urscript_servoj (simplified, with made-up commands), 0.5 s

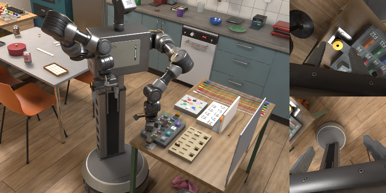R joints 139 26 -126 137 -52 22 -166, 379 -200 294, 0 0 -100, 0 -100 0, 110. L joints 97 -4 -126 88 -54 9 -122, 500 21 56, 0 0 -100, -82 57 0, 53. Torso joints 832. Base. Camera 1618 -606 1169, -74 38 -55, 42 90 6
right: servoj([2.4219, 0.4589, -2.1925, 2.3865, -0.9090, 0.3899, -2.8926])
right: rq_move(0)
left: servoj([1.7006, -0.0657, -2.1987, 1.5403, -0.9373, 0.1491, -2.1340])
left: rq_move(132)
set_torso([0.832])
set_base([0.000, 0.000, 0.0000])

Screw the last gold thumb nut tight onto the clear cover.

right: servoj([2.4214, 0.4570, -2.1920, 2.3848, -0.9089, 0.3907, -2.8921])
left: servoj([1.8664, -0.1475, -2.0743, 1.5091, -1.0390, 0.3267, -2.0769])
left: rq_move(93)
set_base([0.000, 0.000, -0.0005])
